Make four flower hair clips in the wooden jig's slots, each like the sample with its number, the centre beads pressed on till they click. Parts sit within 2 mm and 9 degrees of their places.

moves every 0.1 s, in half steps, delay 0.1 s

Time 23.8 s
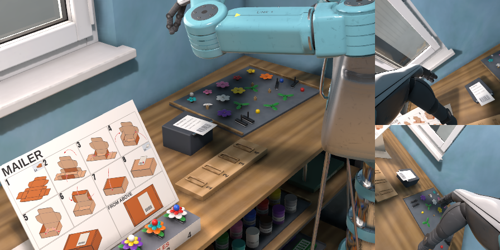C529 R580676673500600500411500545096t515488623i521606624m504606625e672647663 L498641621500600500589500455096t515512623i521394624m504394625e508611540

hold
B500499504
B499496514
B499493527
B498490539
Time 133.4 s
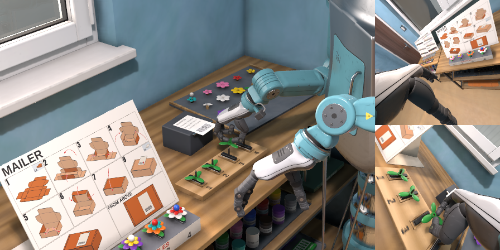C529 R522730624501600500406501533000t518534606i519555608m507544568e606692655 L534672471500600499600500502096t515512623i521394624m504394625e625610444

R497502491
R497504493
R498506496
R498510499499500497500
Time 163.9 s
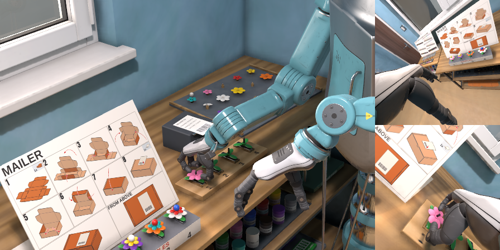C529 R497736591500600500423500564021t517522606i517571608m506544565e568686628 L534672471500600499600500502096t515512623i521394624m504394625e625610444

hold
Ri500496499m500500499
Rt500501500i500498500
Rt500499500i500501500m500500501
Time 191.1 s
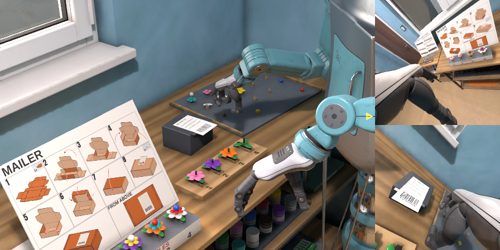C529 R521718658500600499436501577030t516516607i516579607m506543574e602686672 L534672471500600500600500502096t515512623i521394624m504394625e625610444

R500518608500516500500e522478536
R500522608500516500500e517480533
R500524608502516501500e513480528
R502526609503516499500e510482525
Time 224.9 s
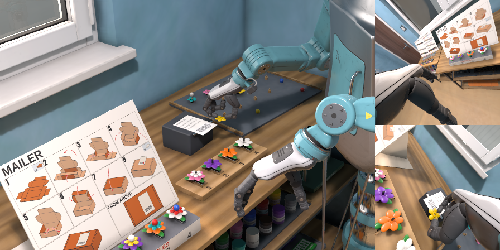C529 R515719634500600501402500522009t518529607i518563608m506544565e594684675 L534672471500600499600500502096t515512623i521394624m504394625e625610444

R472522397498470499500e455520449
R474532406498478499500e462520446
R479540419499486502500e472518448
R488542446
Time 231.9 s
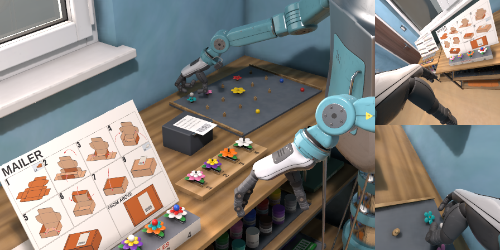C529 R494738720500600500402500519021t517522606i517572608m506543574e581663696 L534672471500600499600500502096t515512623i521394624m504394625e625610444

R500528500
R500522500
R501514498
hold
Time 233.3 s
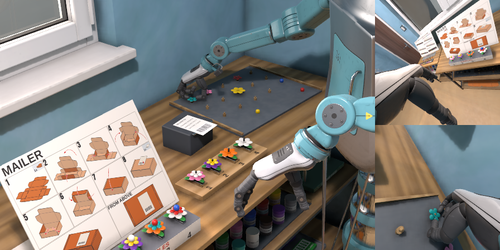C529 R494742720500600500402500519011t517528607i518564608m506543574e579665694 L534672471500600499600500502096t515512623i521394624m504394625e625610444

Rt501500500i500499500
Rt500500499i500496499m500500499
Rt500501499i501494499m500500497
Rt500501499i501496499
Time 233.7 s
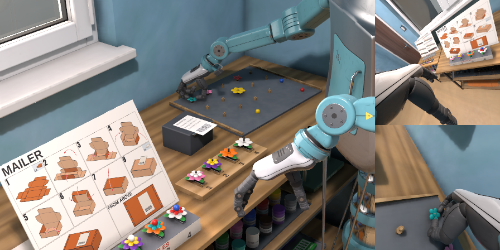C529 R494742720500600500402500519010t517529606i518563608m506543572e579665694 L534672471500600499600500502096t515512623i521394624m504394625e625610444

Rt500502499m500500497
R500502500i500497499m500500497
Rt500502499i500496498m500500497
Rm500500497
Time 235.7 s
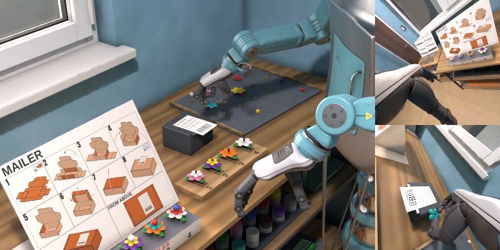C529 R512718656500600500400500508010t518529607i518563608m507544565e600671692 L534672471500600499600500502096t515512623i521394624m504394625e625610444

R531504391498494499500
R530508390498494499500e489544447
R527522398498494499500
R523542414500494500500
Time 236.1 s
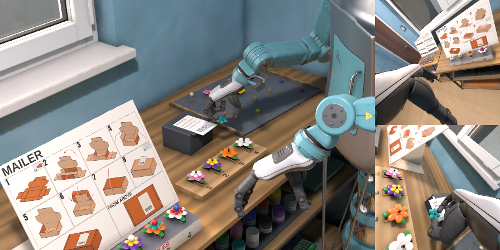C529 R519721631500600500400500503010t518529607i518563608m507544565e598681680 L534672471500600499600500502096t515512623i521394624m504394625e625610444

R518552440
R510548471
R504536491
hold
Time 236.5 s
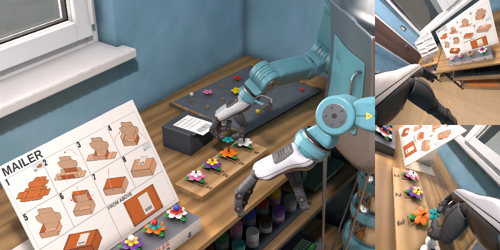C529 R521730625500600500400500502010t518529607i518563608m507544565e600685674 L534672471500600499600500502096t515512623i521394624m504394625e625610444

hold
hold
R500500500
R501500496
R499500490
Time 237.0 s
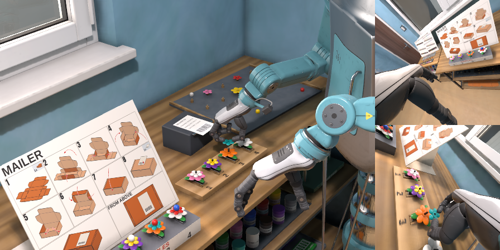C529 R521730625500600500400500502010t518529607i518563608m507544565e600685673 L534672471500600499600500502096t515512623i521394624m504394625e625610444

R501502488500498500500
R501502488
R499502490
R499504490
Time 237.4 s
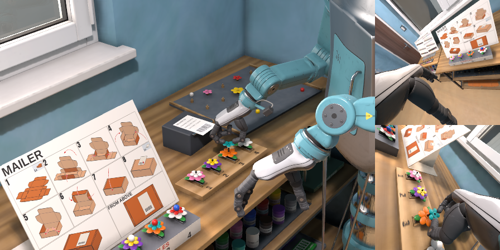C529 R521730622500600500400500501010t518529607i518563608m507544565e600686672 L534672471500600499600500502096t515512623i521394624m504394625e625610444

R500506493
R499508497
R500508500
R500510500
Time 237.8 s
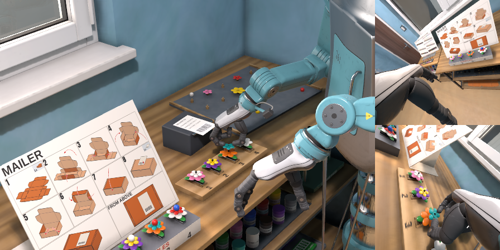C529 R521732622500600500400500501010t518529607i518563608m507544565e600686671 L534672471500600499600500502096t515512623i521394624m504394625e625610444

R500510500
R500510500
R500510500
R500510500
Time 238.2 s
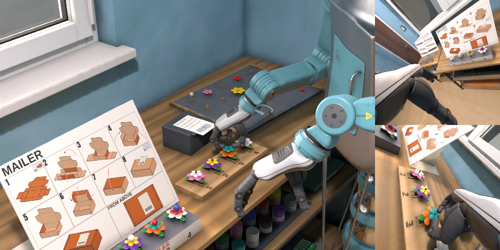C529 R521734622500600500400500501010t518529607i518563608m507544565e600686670 L534672471500600499600500502096t515512623i521394624m504394625e625610444

hold
hold
R500502500
hold
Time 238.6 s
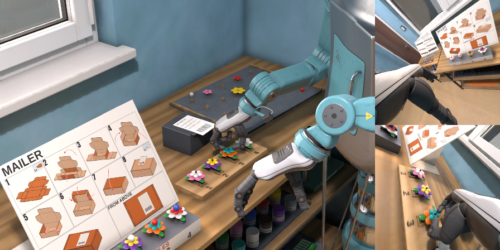C529 R521735622500600500400500501010t518529607i518563608m507544565e600686670 L534672471500600499600500502096t515512623i521394624m504394625e625610444

hold
Ri501497499
Rt500501500i500499500
Rt500499500i500501500
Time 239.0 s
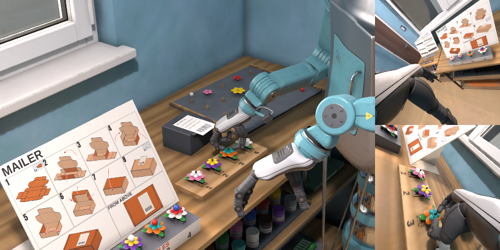C529 R521735622500600500400500501010t518529607i518564608m507544565e601686670 L534672471500600499600500502096t515512623i521394624m504394625e625610444

Rt500498500
Rt500497500i500502499
Rt499496500i499505500m500500502
Rt499494501i499507500m500499505
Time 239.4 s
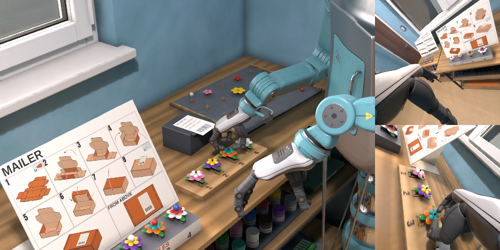C529 R521735622500600500400500501015t517525607i517567608m506544566e601686670 L534672471500600499600500502096t515512623i521394624m504394625e625610444

Rt499496500m500500506
Rm500500506
hold
R500496500m500500503
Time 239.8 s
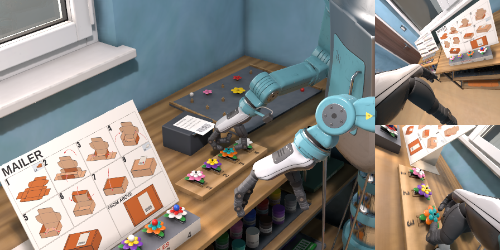C529 R521735622500600500400500501020t517522607i517572608m506544573e601686670 L534672471500600499600500502096t515512623i521394624m504394625e625610444

R500480500
R501462506
R503446531500504500500
R508438560500508500500
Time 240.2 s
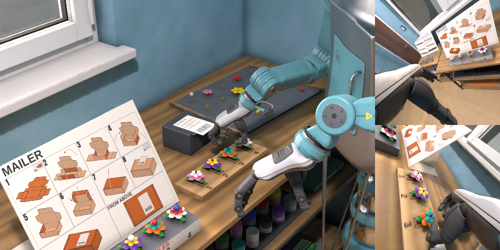C529 R521728624500600500400500502020t517522607i517572608m506544574e600685673 L534672470500600500600500502096t515512623i521394624m504394625e625610444

R510446586500516500500e518464560
R512462601500524500500e527460561
R514476610501528498500
R514486613501528498500
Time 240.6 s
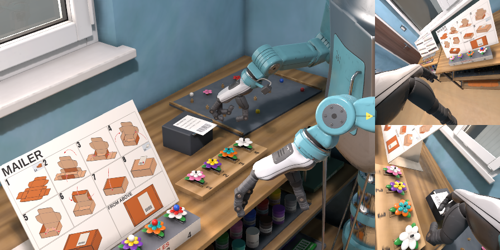C529 R524719644500600500402500518020t517522607i517572608m506544574e606677685 L534672471500600500600500502096t515512623i521394624m504394625e625610444

R514496613500530500500
R514504613502530501500
R514510613503530499500
R514514613501530498500
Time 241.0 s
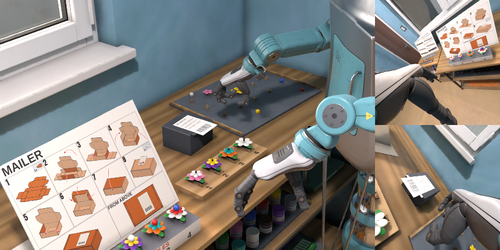C529 R526719668500600500407500538020t517522607i517572608m506544574e615669691 L534672471500600500600500502096t515512623i521394624m504394625e625610444

R514516613500530500500e531474511
R514516613502528501500e525478509
R514514613502528501500e520484506
R514514613500530500500e512490503
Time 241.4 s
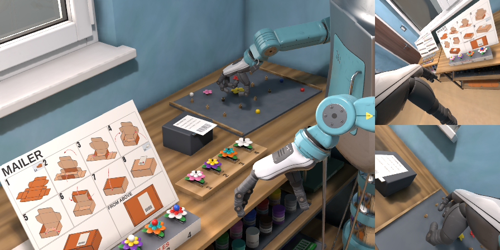C529 R529723692500600499417500556020t517522607i517572608m506544574e621665693 L534672471500600500600500502096t515512623i521394624m504394625e625610444

R514514613503530499500e505492503
R514516613503530499500e499494504
R514516613502530501500
R514514613502530501500
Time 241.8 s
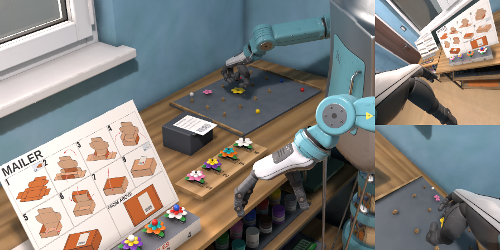C529 R532726716500600500432500573020t517522607i517572608m506544574e621663694 L534672471500600500600500502096t515512623i521394624m504394625e625610444

R514514613500528500500
R513514611501528498500
R513512611503528499500e466496516
R514512610502528501500e460494517
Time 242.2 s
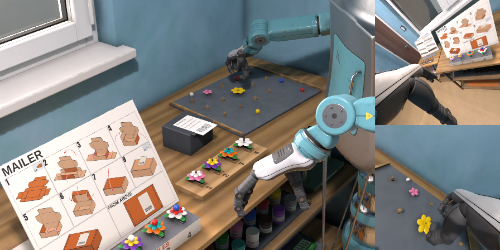C529 R535729739500600499448501586020t517522607i517572608m506544574e616663697 L534672471500600500600500502096t515512623i521394624m504394625e625610444

R513514607502522501500e457490517
R513514597502514501500
R509520570503508499500
R506522542
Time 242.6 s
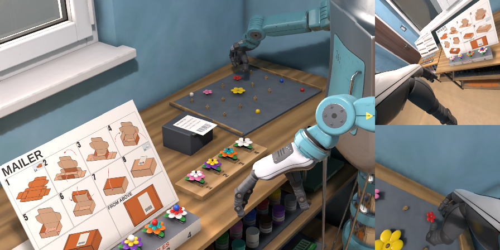C529 R538733760500600500459500591020t517522607i517572608m506544574e607661700 L534672471500600499600500502096t515512623i521394624m504394625e625610444

R502514518
hold
hold
hold
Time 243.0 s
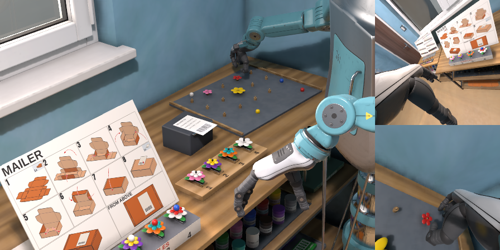C529 R538734761500600500459500591020t517522607i517572608m506544574e605661700 L534672471500600499600500502096t515512623i521394624m504394625e625610444

R500502500
hold
hold
R498510499
R499522497
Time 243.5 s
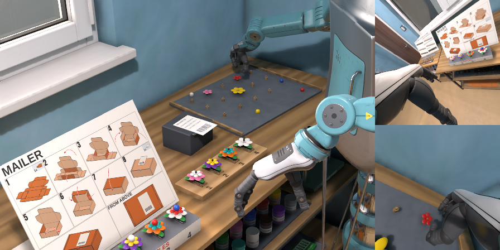C529 R538735761500600500459500591020t517522607i517572608m506544574e604662700 L534672471500600500600500502096t515512623i521394624m504394625e625610444

R499528497
R498528499
R500526500
R500522500
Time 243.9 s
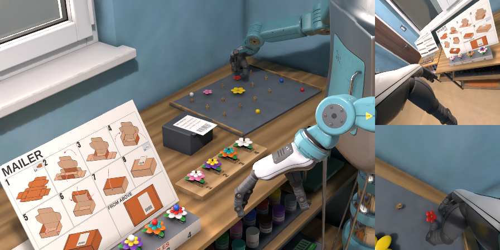C529 R538740761500600500459500591020t517522607i517572608m506544574e601664698 L534672471500600499600500502096t515512623i521394624m504394625e625610444

R500514500
hold
hold
hold
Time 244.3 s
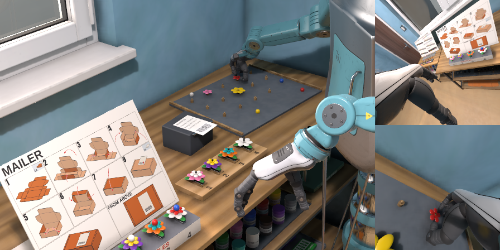C529 R538742761500600500459500591020t517522607i517572608m506544574e600665697 L534672471500600499600500502096t515512623i521394624m504394625e625610444

Rt501505500i501495500
hold
Ri500495500
Ri500495500
Rt500501500i500495500
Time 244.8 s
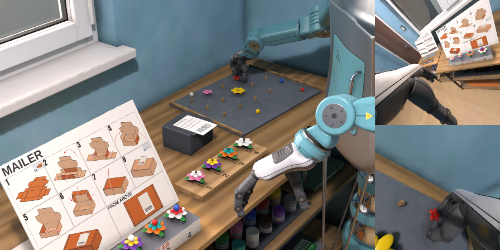C529 R538742761500600500459500591012t518527607i517565608m507544574e600665697 L534672471500600499600500502096t515512623i521394624m504394625e625610444

Rt500502500i501495500
Rt500503500i500500499
Rt500500499i500498499
Rt500501499i500496498m500500499
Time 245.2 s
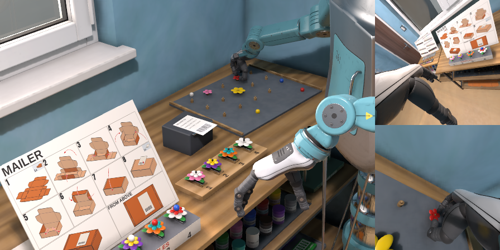C529 R538742761500600500459500591011t517528606i518564608m507544574e600665697 L534672471500600499600500502096t515512623i521394624m504394625e625610444

Rt500502498i501495498m500500497
Ri501495498
Rm500500497
Rm500500497
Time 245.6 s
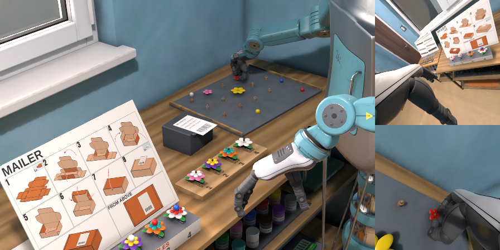C529 R538742761500600500459500591010t517529606i518563608m507544571e600665697 L534672471500600499600500502096t515512623i521394624m504394625e625610444

Rt500501500i500496499m500500497
Rm500500497
R500498500
R500484500
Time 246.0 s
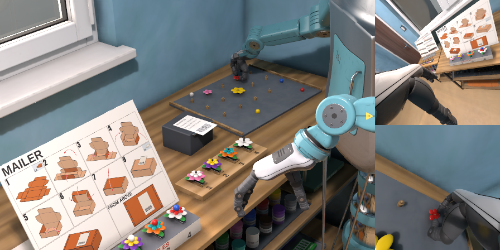C529 R538742761500600500459500591010t517529607i518563608m507544567e601665697 L534672471500600499600500502096t515512623i521394624m504394625e625610444

R500468493
R499456466500496500500m500500501
R497456436500490500500
R496468411498482499500
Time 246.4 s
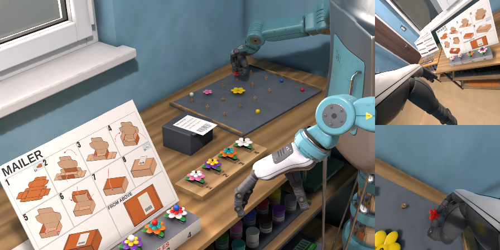C529 R537733752500600501455499589010t517529607i518563609m507544568e609663698 L534672471500600499600500502096t515512623i521394624m504394625e625610444

R495480399498474499500
R497488392498470499500i501496498e553496489
R495490391500468500500m500500499e545494489
R496492390499468502500t501502498e538494489
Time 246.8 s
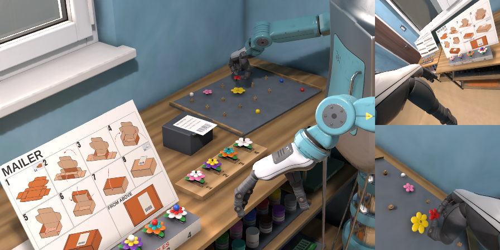C529 R537731732500600501439499579010t517529607i518563608m507544568e620662696 L534672471500600499600500502096t515512623i521394624m504394625e625610444

R495492391497468501500i501495498m500500498
R495492391498468499500m500500498
R495492391498468499500t500502499
R495492391498468499500m500501498
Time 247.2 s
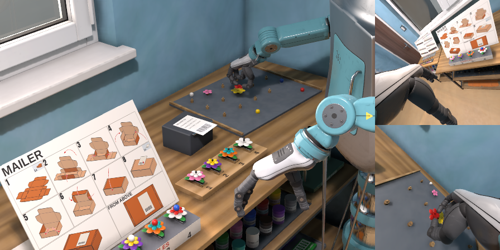C529 R536729710500600501423500563010t518529607i518563609m507544566e626662693 L534672471500600499600500502096t515512623i521394624m504394625e625610444

R495490391498470499500
R495490391497470501500e504502498
R495490391499468502500e498502499
R494490393500468500500
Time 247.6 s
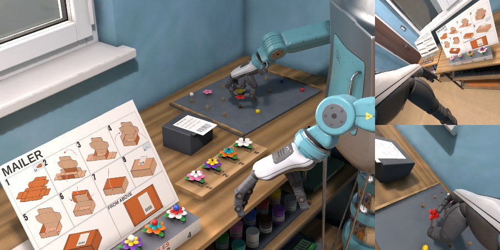C529 R535727687500600500410500544010t518529607i518563609m507545564e627663692 L534672471500600500600500502096t515512623i521394624m504394625e625610444

R494490393498468499500
R497492392498468499500
R497492392500470500500
R495492391497470501500
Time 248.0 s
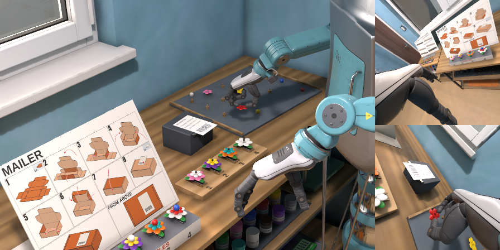C529 R534724661500600501402500520010t518529607i518563609m507545564e624667690 L534672471500600499600500502096t515512623i521394624m504394625e625610444

R494496393498470499500e466530487
R496508401498476499500e468536476
R495518413500484500500e475540465
R498526441
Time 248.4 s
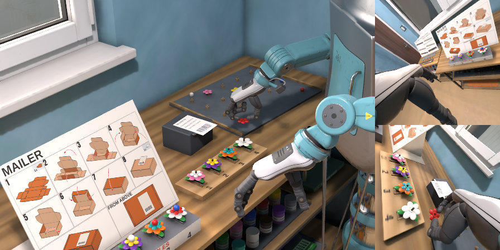C529 R533726643500600501400500506010t518529607i518563609m507545564e617675684 L534672471500600499600500502096t515512623i521394624m504394625e625610444

R500530471
R501522491
hold
R499500502497498501500
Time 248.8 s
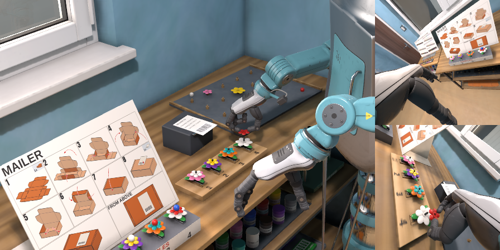C529 R533730639500600500400500505010t518529607i518563609m507545564e617678681 L534672471500600499600500502096t515512623i521394624m504394625e625610444

R499500502
R500500500500500500500
R499500497
R500500493
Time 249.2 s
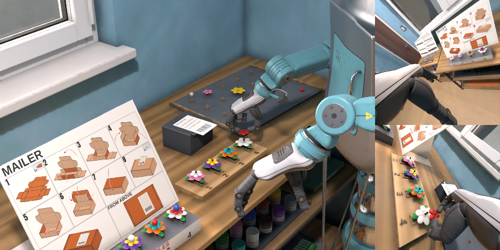C529 R533730639500600500400500505010t518529607i518563609m507545564e617677681 L534672471500600500600500502096t515512623i521394624m504394625e625610444

R499500490
R499502490500498500500
R499502490
R499504490
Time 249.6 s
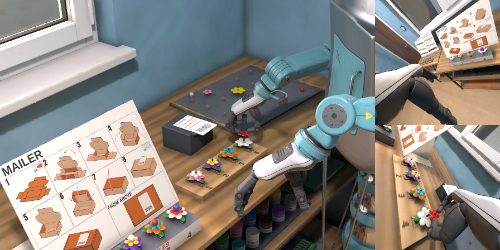C529 R533730637500600500400500504010t518529607i518563609m507545564e617678680 L534672471500600499600500502096t515512623i521394624m504394625e625610444

R501506491
R501508496
R500510500
R499510502
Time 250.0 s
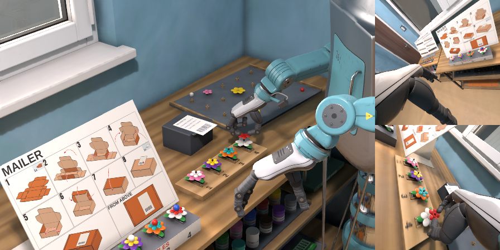C529 R533732636500600500400500504010t518529607i518563609m507545564e617679679 L534672471500600499600500502096t515512623i521394624m504394625e625610444

R500510500
R500508500
R500508500
R500510500
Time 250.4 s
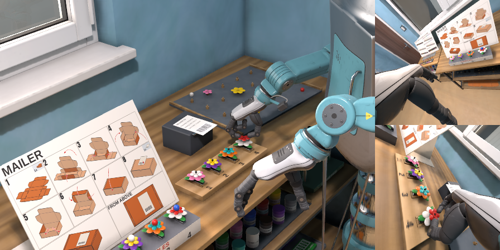C529 R533734636500600500400500504010t518529607i518563609m507545564e617679678 L534672471500600499600500502096t515512623i521394624m504394625e625610444

R500508500
R500504500
hold
hold
Ri500496498
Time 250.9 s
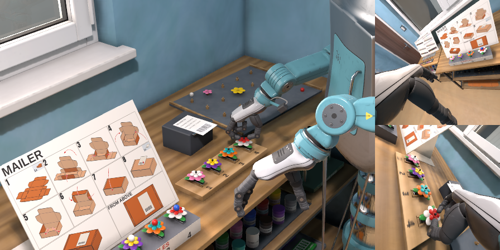C529 R533735636500600500400500504010t518529607i518563609m507545564e617680678 L534672471500600499600500502096t515512623i521394624m504394625e625610444

Rt500501499i500498499
Rt500499500i500501500
hold
Rt500498500i500502500
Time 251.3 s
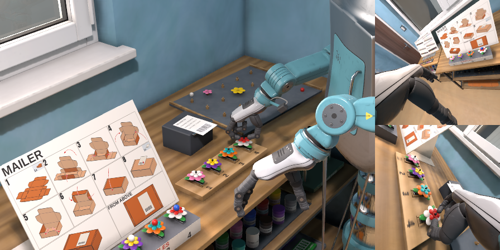C529 R533735636500600500400500504011t518528607i518564609m507545564e617680678 L534672471500600499600500502096t515512623i521394624m504394625e625610444

Rt499495500i499506499m500499503
Rt499494500i499507499m500499505
Rm500499507
Rm500500506
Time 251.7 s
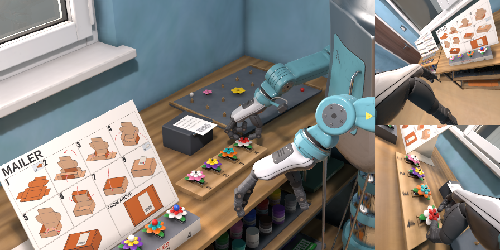C529 R533735636500600500400500504019t517523607i517570608m507544568e617680678 L534672471500600499600500502096t515512623i521394624m504394625e625610444

Rm500500504
Rm500500503
R500494500
R500488500
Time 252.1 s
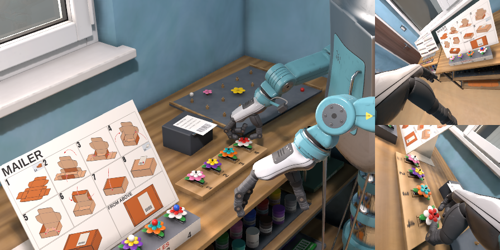C529 R533735636500600500400500504020t517522607i517571608m507544574e617680678 L534672471500600499600500502096t515512623i521394624m504394625e625610444

R500482500
R500480500
R500482500
R500482500
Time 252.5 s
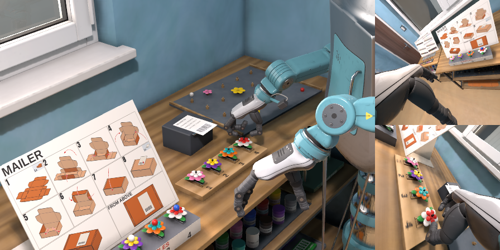C529 R533731636500600500400500504020t517522607i517571608m507544574e617679679 L534672471500600499600500502096t515512623i521394624m504394625e625610444

R500482500
R500484500
R500490500
hold
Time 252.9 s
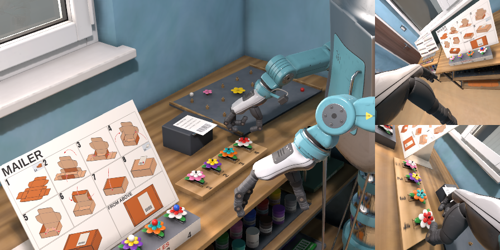C529 R533728636500600500400500504020t517522607i517571608m507544574e616679679 L534672471500600499600500502096t515512623i521394624m504394625e625610444

hold
hold
Rt500499502i500503504m499500502
Rt501492511i500512513m499503518
Rt502480517i503524517m498519539
